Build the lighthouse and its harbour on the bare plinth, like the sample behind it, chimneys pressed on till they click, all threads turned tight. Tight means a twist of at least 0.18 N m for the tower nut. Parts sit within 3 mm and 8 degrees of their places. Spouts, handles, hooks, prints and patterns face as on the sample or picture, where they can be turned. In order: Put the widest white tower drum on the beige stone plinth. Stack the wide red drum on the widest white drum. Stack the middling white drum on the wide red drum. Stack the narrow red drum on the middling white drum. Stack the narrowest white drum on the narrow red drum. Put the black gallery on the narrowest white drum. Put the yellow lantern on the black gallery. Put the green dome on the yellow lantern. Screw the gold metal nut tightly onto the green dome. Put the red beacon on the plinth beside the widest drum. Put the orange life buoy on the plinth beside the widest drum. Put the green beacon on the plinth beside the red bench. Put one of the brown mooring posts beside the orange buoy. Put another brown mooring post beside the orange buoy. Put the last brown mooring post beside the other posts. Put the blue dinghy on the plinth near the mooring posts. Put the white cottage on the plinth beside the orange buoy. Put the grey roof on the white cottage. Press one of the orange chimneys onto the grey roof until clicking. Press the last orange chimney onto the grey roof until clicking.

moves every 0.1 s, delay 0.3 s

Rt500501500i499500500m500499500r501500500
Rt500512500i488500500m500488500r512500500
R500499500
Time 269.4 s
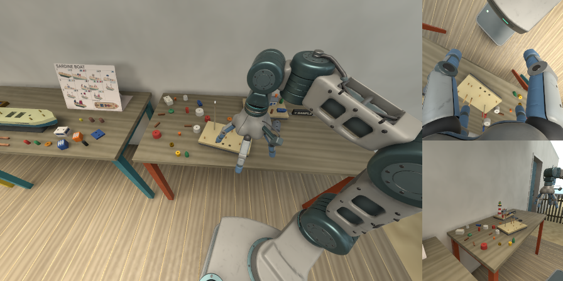C551 R525604329500600500406500533160t500407658i593500658m500593658r407500658e573548279 E519551

Rt500511499i489500499m500489499r511500499
Rt500511499i490500499m500490499r510500499
Rt500512500i489500500m500489500r511500500
Rt500512500i488500500m500488500r512500500
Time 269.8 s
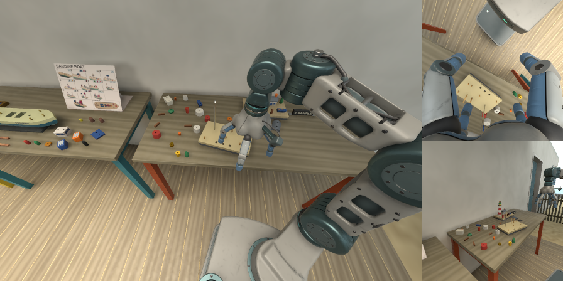C551 R525604329500600500406500533146t500418658i583500658m500583658r417500658e573548279 E519551

Rt500513500i488500500m500488500r512500500
R500498500t500512500i488500500m500488500r512500500
R500492500t500505500i489500500m500489500r511500500e500492500
R500485500t500504500i495500500m500495500r505500500e500484500
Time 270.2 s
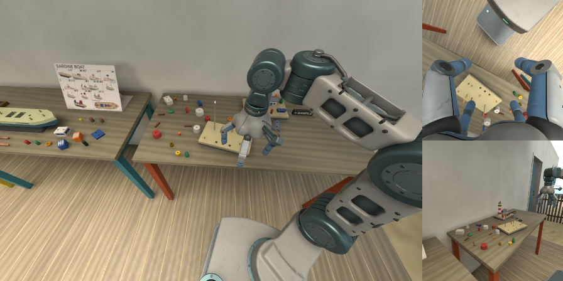C551 R525604329500600500406500533119t500432657i570500658m500570658r430500658e573548279 E519551

R500481500i496500500m500496500r504500500e500480500
R500485500t500506500i493500500m500493500r507500500e500485500
R500493500t500501500i498500500m500498500r502500500e500493500
Rt500507499i489500499m500489499r511500499
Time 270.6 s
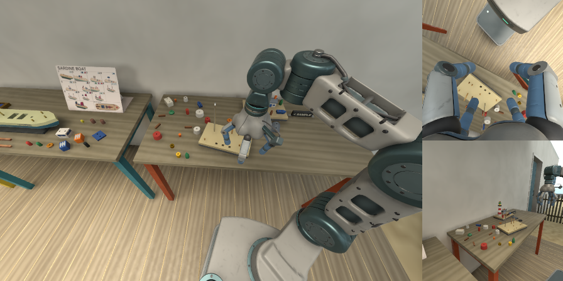C551 R525604330500600500406500533099t500442657i559500658m500559658r441500658e573548279 E519551

Rt500499500i501500500m500501500r499500500
Rt500498500
hold
hold
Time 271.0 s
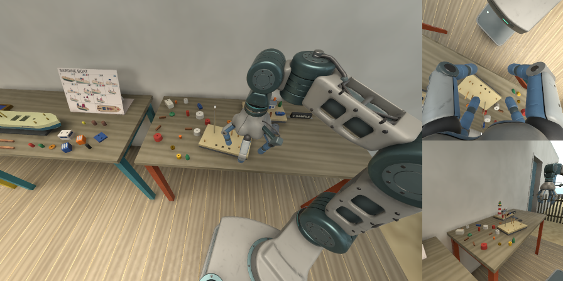C551 R525604329500600500406500533086t500447657i552500657m500552657r448500657e573548279 E519551

B500500504
Ri501500500m500501500r499500500 B500500511
B500500522
B500500532
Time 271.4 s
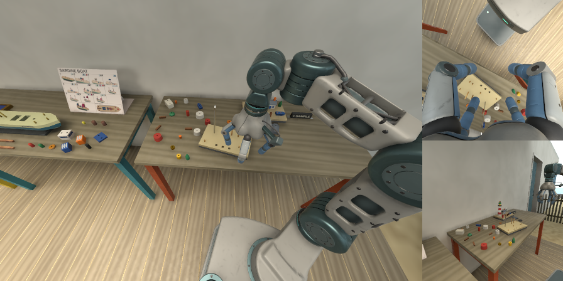C551 R525604329500600500406500533094t500443657i556500658m500556658r444500658e573548279 E519551

B500500540
R499500500 B500500547
B500500554
B500500561
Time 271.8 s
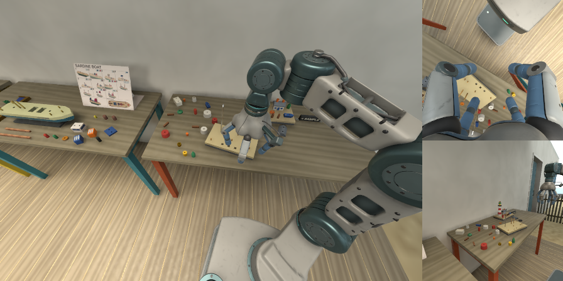C551 R525604329500600500406500533094t500443657i557500658m500557658r443500658e574548279 E519551

B500500567
B500500571
B500500575
B500500577
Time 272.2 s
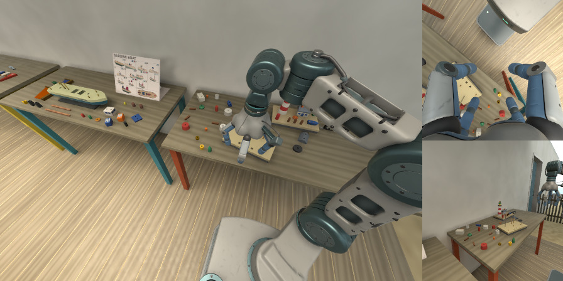C551 R525604330500600500406500533094t500443657i557500658m500557658r443500658e574548278 E519551

R499499499 B500500579
B500500579
R500500500 B500500578
B500500576
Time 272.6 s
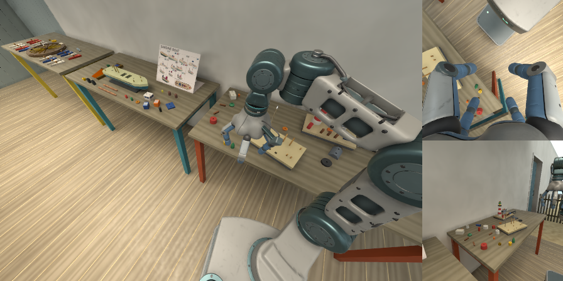C551 R525604329500600500406500533094t500443657i557500658m500557658r443500658e573548279 E519551

B500500573
B500500569
B500500563
B500500556
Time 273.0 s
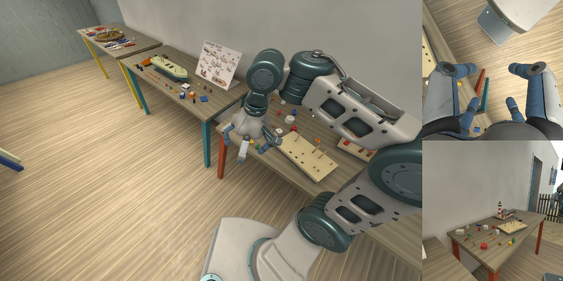C551 R525604329500600500406500533094t500443657i557500658m500557658r443500658e574548278 E519551

B500500549
R501500500 B500500541
B500500533
B500500524
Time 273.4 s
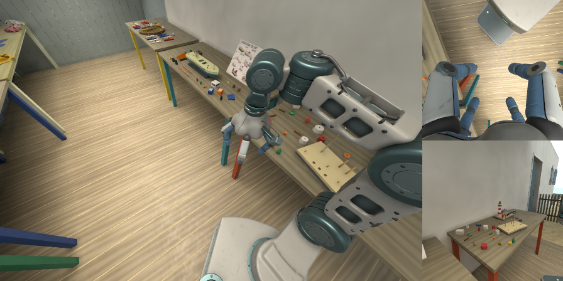C551 R525604329500600500406500533094t500443657i557500658m500557658r443500658e574548279 E519551

B500500514
R501500500 B501500505
B505500500
B514500499
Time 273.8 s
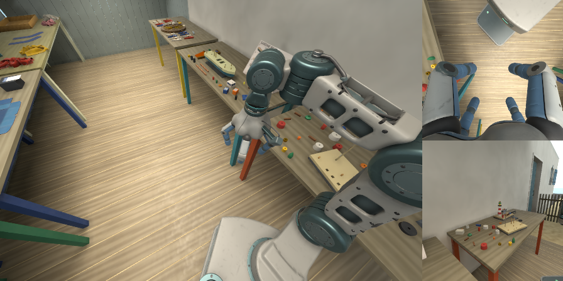C551 R525604329500600500406500533094t500443657i557500658m500557658r443500658e573548279 E519551

B525500500
B536500500
B544500500
B551500499
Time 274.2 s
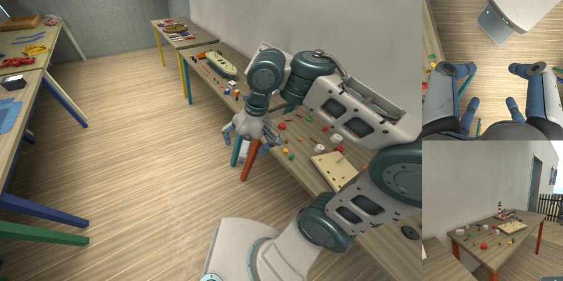C551 R525604330500600500406500533094t500443657i557500658m500557658r443500658e573548278 E519551

B557500500
B561500500
B564500500
R500500500 B565500500
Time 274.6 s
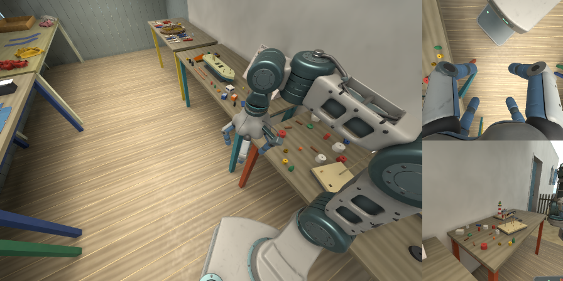C551 R525604330500600500406500533094t500443657i557500658m500557658r443500658e572548276 E519551

B564500500
B562500499
B558500499
B552500500
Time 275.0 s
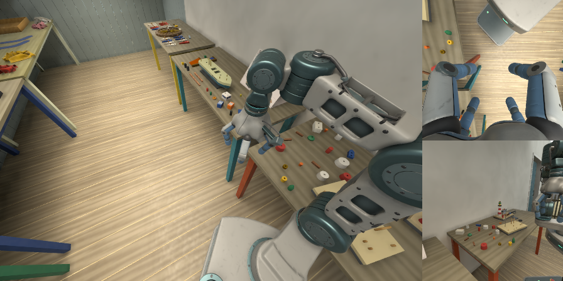C551 R525604329500600500406500533094t500443657i557500658m500557658r443500658e572548276 E519551

B544500500
B536500500
B527500500
B517500500
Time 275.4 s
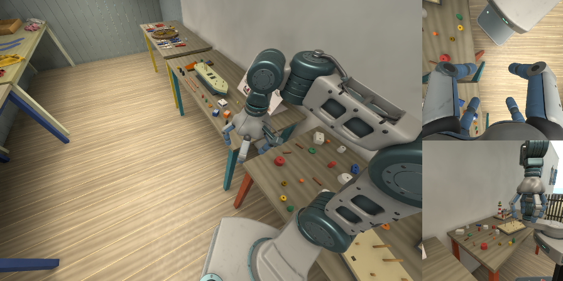C551 R525604329500600500406500533094t500443657i557500658m500557658r443500658e572548276 E519551

B506500499
B500500491
B499500476
B500500459
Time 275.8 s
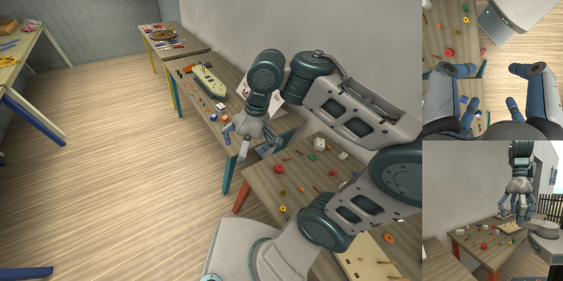C551 R525605329500600500406500533094t500443657i557500658m500557658r443500658e573548278 E519551

R502500501 B500500445
B500500437
B500500434
B500500436
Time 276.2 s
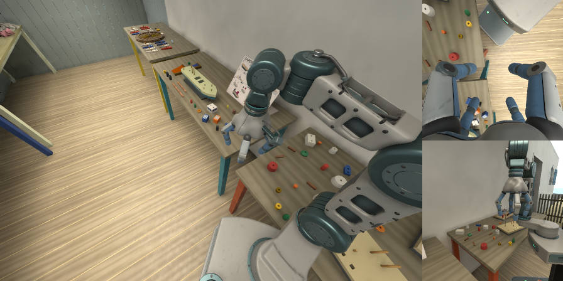C551 R525604329500600500406500533094t500443657i557500658m500557658r443500658e572548280 E519551

B500500442
B500500453
R500500500 B500500467
B500500483
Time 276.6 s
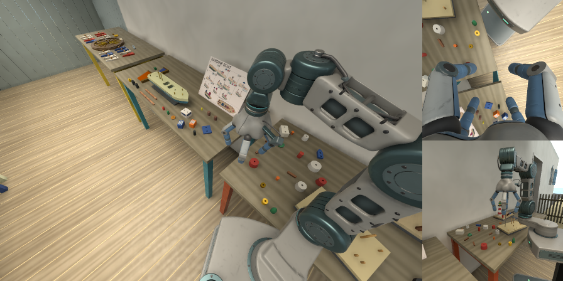C551 R525604329500600500406500533094t500443657i557500658m500557658r443500658e572548280 E519551

hold
R499500500
hold
hold
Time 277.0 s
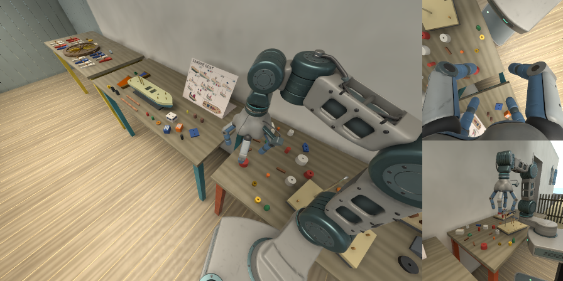C551 R525604330500600500406500533094t500443657i557500658m500557658r443500658e573548279 E519551

hold
E497500
E481501
E451503
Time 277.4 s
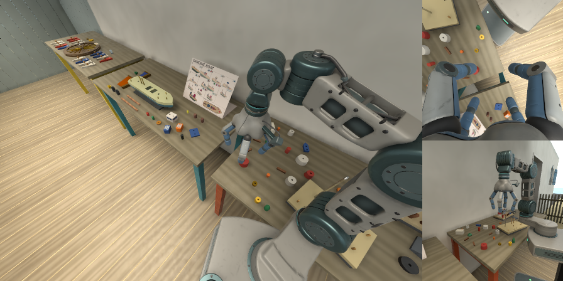C551 R525604330500600500406500533094t500443657i557500658m500557658r443500658e573548279 E519551

E417505
E388506
E371507
E368507
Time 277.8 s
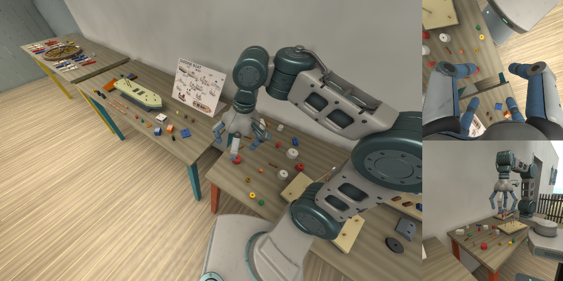C552 R513604333500600500402500521094t500443657i557500658m500557658r443500658e567548288 E512552

E379507
E404505
E439503
hold
